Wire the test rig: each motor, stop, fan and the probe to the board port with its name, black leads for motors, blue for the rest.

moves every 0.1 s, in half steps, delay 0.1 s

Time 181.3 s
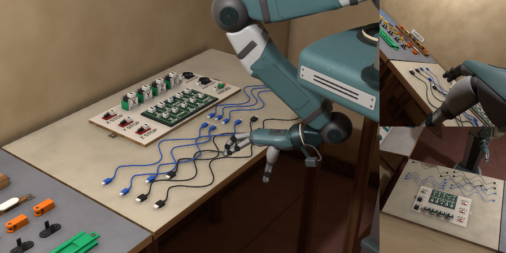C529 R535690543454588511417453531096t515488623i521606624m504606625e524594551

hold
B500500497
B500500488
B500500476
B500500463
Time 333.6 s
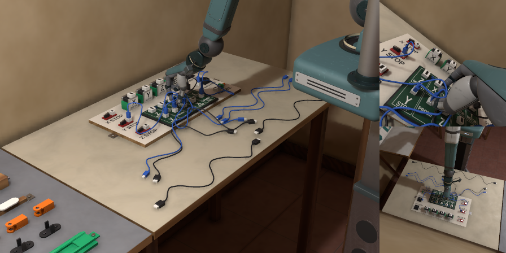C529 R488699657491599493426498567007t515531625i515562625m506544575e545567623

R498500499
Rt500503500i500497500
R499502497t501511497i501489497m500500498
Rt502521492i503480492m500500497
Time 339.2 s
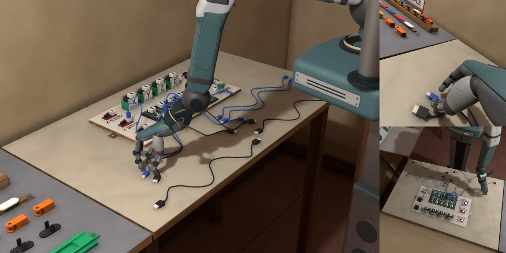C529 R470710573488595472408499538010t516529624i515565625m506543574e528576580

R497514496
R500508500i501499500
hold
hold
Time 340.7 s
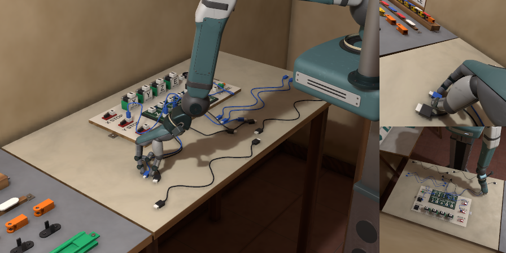C529 R470713573488595472408500538004t516531625i516558625m506543574e527579579

Rt500504499i500497499
Rt500508497i501493497m500500498
Rt501513495i502489495m501500497
Ri502490496
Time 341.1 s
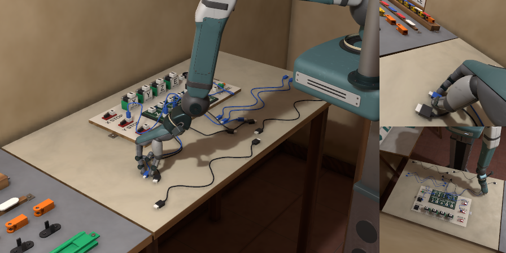C529 R470713573488595472408500538002t516532625i516556626m506543574e527579579

Rt500514496i501490496m500500497
Rm500500497
R499500502m500500497
R499496502m500500497
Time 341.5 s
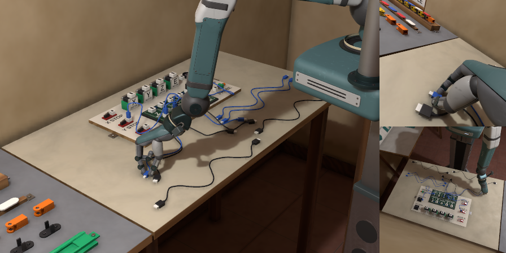C529 R470713573488595472408500538001t516533624i516555625m506543570e527579579

R499484502
R502470501t501509498i501492498m500500497
R502470501t501505499i501495499m500500497
Rm500501498
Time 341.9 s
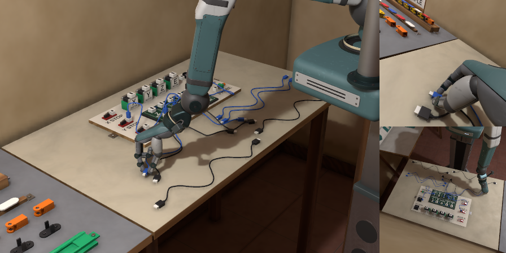C529 R470710573488595472408500538001t515534624i516556625m506544567e528576580

R500496500500500500500i501494498
hold
hold
R496486520498506504500
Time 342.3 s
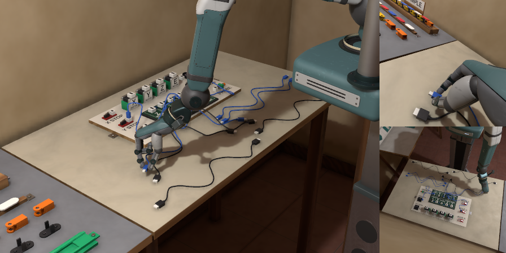C529 R470708573488595472408499538002t515533625i516557626m506544565e529574580

R492470545495516504500
R487454570492524507500
R486446586491528509500
R483442591491528509500
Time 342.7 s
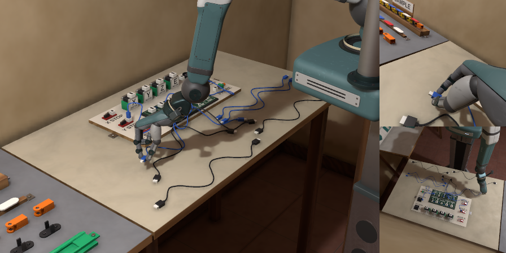C529 R468702581482594470412498547002t515533625i516556626m506545565e530571584

R482440593491528509500
R484442594491528509500
R485444596490528510500t501506498m500500501
R483450600492530511500
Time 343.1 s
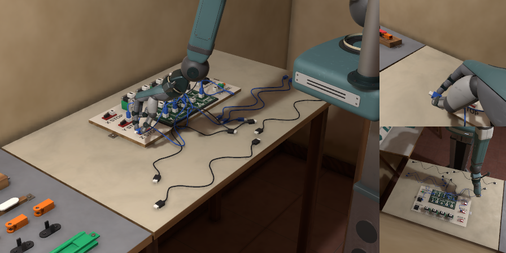C529 R464690599470590469423496564002t515533625i516556626m506545565e534563593

R482458602491530513500
R481472603491530513500
R481482608491530513500
R482492610491528513500
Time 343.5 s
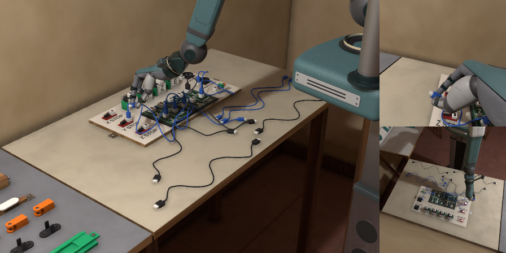C529 R460681619456585470438496578002t516533624i516556626m506545566e538560602

R482496610492528514500
R481498612492528516500t501507498i501493498
R482498610492528516500t501509498i501492497m500500499
R482500610492526516500t501510498i502491497m500500498
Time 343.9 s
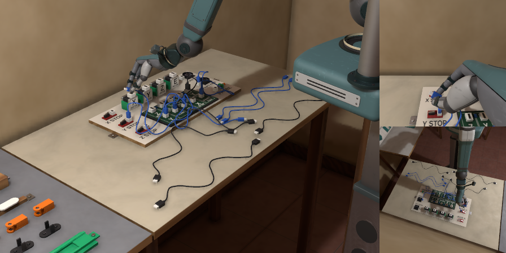C529 R455680641443578475455496589002t516533624i516556626m506545566e539565612

R481508608492524516500t501511497i502490496
R485536592492520514500t501512496i502489496m500500498
R489562571494516511500t501512496i501488496
R496568546
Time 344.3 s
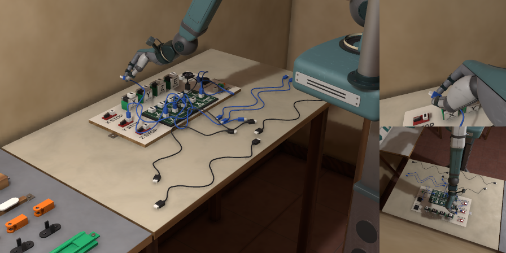C529 R450682662431570481471498596001t516534625i517556625m506545564e539575620

R499554522501504503500
R502530508
R504512502t500508498i501491497
Rt500505499i501494498
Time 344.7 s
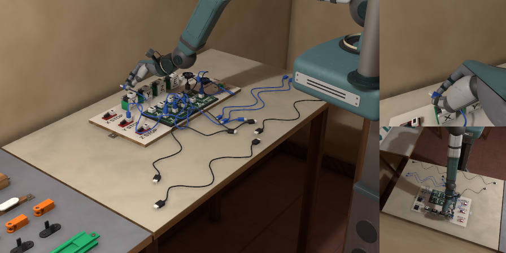C529 R449693668429568483475499597001t516534624i516556626m507545563e538587623

Rm500500501
R500502500m500500502
R496510498i501495498
R492520498
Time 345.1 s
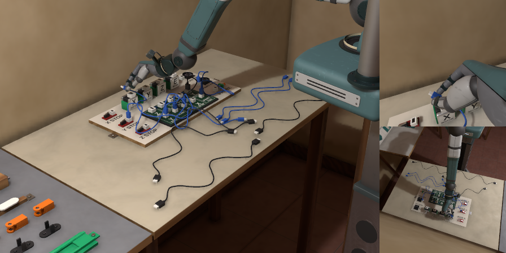C529 R449693668429568483475498597002t516533625i516556626m507545564e538588623

R492522498
R494520499500500500500
R498518499
R501518498t500507498i501494498m500500501
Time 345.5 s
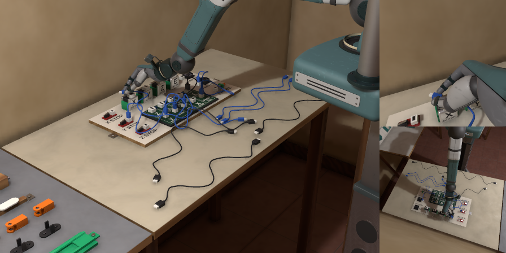C529 R448697667428568483475498597002t516533625i516556625m507545565e538592623

R500516500500500500500t500508498i501493498
R502514501t499510497i501491497m500500499
R503510499t499511497i501490497m500500498
R503506499t499512496i502489496
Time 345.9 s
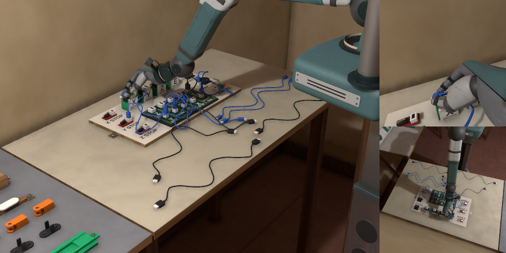C529 R447699667428567483475498597002t517534625i516556625m507545566e537595623

R503496499t499513496i502488496m500500498
R503482499
R501456498
R500432496t499509497i501491497
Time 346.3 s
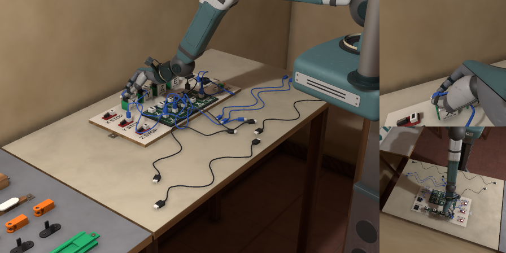C529 R448698667428568482475498597001t517534625i516557626m507545563e537593623

R507416483504496497500t499506498i501494498m500500501
R517414468509490491500m500500502
R528436447514482487500t500507498i501493498
R539466430518478483500t500509498i501492498
